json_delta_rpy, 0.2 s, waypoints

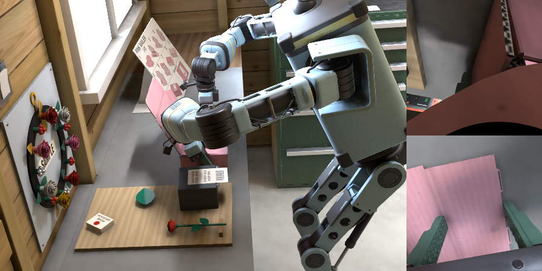R 427 -226 14, 0 3 -100, -1 -100 -3, 72. L 404 129 25, -45 0 -89, 0 -100 0, 9. Base. Camera 297 1536 920, 8 -87 -48, -100 -4 -8

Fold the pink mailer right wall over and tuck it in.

{"right": {"position": {"x": -0.3, "y": 6.8, "z": 8.1}, "rotation": {"roll": -3.2, "pitch": 0.0, "yaw": 0.3}, "grip": 0.65}, "left": {"position": {"x": -0.9, "y": -0.7, "z": -2.9}, "rotation": {"roll": -0.4, "pitch": 1.1, "yaw": -0.3}, "grip": 0.00}, "base": {"forward": 0.0, "left": -0.1, "turn_left": 0.0}}
